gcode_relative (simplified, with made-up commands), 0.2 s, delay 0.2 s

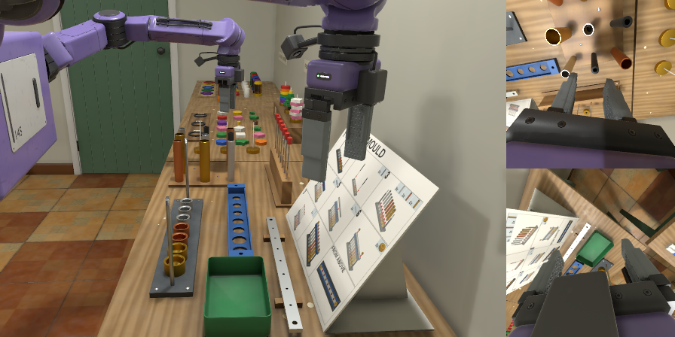R 602 -349 329, 0 0 -100, -77 -64 0, 94. L 557 422 232, -1 0 -100, 46 89 0, 42. Base. Camera 408 -809 498, 17 92 -35, 98 -18 2

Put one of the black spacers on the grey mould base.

T2 G91 G1 X0.9 Y0.9 Z-11.4 A0.1 B0.0 C-0.3 S42.0
